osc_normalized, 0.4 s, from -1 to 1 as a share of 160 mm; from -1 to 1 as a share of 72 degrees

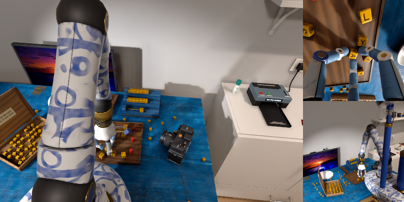R 361 34 35, -9 3 -100, -85 51 9, 25, tips 0 -21 146, 18 10 147, -18 10 147. Base. Camera -78 -167 731, 73 3 -68, 7 -100 3

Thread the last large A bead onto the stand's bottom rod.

[0.000, 0.000, 0.000, 0.000, 0.000, 0.000, 0.94, 0.000, 0.027, 0.000, -0.025, -0.013, 0.000, 0.032, -0.019, -0.006, 0.000, 0.000, 0.000]
